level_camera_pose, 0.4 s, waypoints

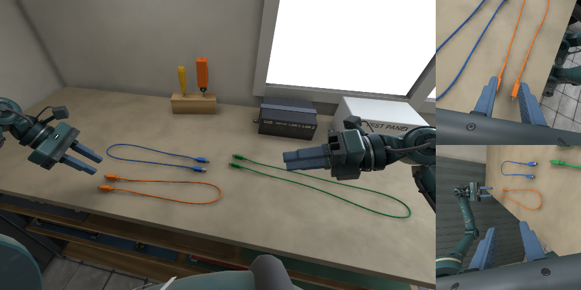R 154 306 288, -91 38 19, 42 87 27, 34. L -336 398 363, 61 79 4, 6 0 -100, 31. Base. Head 13 42. Camera 486, 0 67 74, 100 0 0
R539577322409538519542587527034 L416599341561579504506500400031 B500500500 E500500

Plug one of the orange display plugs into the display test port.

R539577322410538519542587527034 L416610345561579496494500400031
